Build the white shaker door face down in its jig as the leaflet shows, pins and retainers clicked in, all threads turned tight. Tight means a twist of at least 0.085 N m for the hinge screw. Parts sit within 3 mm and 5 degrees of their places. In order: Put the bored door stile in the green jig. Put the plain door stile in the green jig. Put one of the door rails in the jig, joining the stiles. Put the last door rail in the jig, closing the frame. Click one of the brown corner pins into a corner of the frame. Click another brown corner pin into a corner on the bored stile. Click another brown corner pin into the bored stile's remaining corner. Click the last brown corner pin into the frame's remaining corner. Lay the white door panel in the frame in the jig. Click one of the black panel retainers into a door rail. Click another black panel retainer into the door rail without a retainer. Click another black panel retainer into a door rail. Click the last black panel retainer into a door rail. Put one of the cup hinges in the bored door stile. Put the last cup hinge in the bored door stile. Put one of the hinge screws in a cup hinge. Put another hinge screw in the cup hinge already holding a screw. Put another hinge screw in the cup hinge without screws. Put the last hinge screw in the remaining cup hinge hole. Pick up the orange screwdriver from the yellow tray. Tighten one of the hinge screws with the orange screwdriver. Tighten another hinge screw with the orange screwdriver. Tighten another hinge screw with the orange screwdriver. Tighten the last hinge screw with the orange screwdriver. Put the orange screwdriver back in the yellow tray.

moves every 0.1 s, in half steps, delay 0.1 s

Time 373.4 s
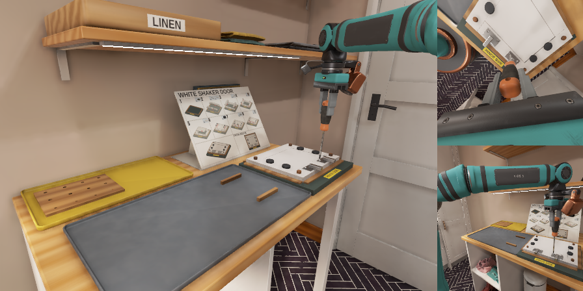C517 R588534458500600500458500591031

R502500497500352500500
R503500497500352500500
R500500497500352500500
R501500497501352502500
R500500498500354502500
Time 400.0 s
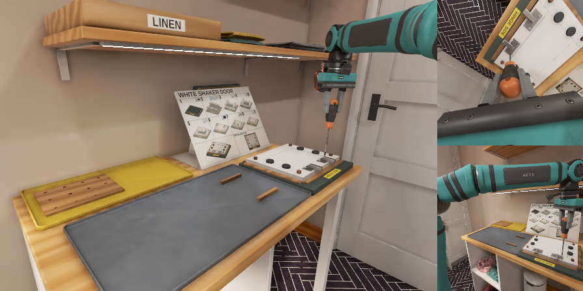C517 R596534466500600500404500471031

R500500500500348500500
R500500500500348500500
R498500499500348500500
R499500498500346500500
R499500498500346500500
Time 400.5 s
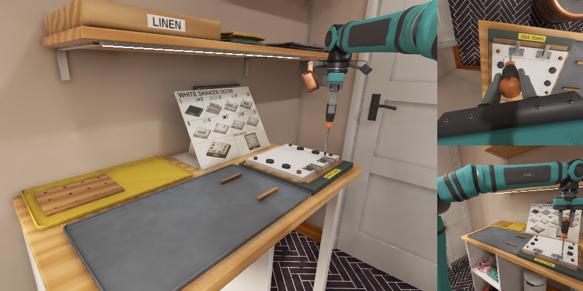C517 R596534466500600500476500403031

R500500498500350500500
R500506498500388500500
R500514498500438500500
R501514498500512500500
R501510498500576500500
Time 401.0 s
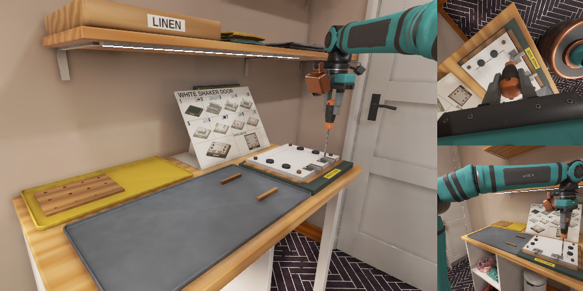C517 R596535466500600500540500408031

R501504498500622500500
R501504498500644500500
R501504496500652500500
R500504496500654500500
R499504496500656500500
